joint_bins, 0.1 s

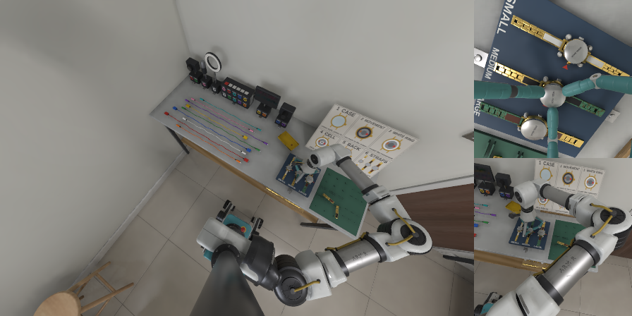R joints 110 46 -113 98 -83 75 -123, 543 -177 9, 0 0 -100, 99 -13 0, 27, tips 0 -19 165, 18 10 167, -18 10 167. Torso joints 253. Base. Camera 138 20 950, 31 18 -93, 49 -87 -1

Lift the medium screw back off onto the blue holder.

128 128 128 128 128 129 128 19 128 128 128 128 128 128 128 128 128 128 128 128 128
